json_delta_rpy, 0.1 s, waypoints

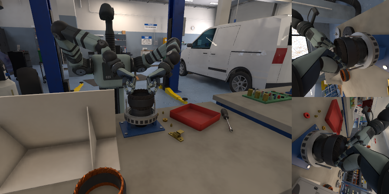R 540 25 180, 55 -17 -82, 30 95 1, 0, tips 12 33 104, 14 45 105, 5 38 53, -8 35 47. L 577 131 181, 55 -18 -82, 31 95 -1, 0, tips 14 -36 103, 14 -48 104, 5 -38 52, -9 -36 47. Base. Camera 1184 -107 384, -90 30 -33, 31 95 1

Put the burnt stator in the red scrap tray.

{"right": {"position": {"x": -0.3, "y": -0.4, "z": 16.9}, "rotation": {"roll": 0.0, "pitch": 0.3, "yaw": -0.2}, "thumb": {"thumb_x": 8.3, "thumb_y": 41.6, "thumb_z": -31.3}, "index": {"index_x": 10.8, "index_y": -40.3, "index_z": -35.5}, "middle": {"middle_x": 0.0, "middle_y": 0.1, "middle_z": -0.1}, "ring": {"ring_x": 0.0, "ring_y": -0.3, "ring_z": 0.1}}, "left": {"position": {"x": -0.5, "y": -0.4, "z": 16.9}, "rotation": {"roll": 0.1, "pitch": 0.0, "yaw": 0.2}, "thumb": {"thumb_x": 5.8, "thumb_y": -38.8, "thumb_z": -30.9}, "index": {"index_x": 9.0, "index_y": 37.9, "index_z": -29.9}, "middle": {"middle_x": 0.0, "middle_y": 0.5, "middle_z": 0.2}, "ring": {"ring_x": 0.1, "ring_y": 1.1, "ring_z": 1.1}}, "base": {"forward": -0.1, "left": 0.1, "turn_left": 0.0}}
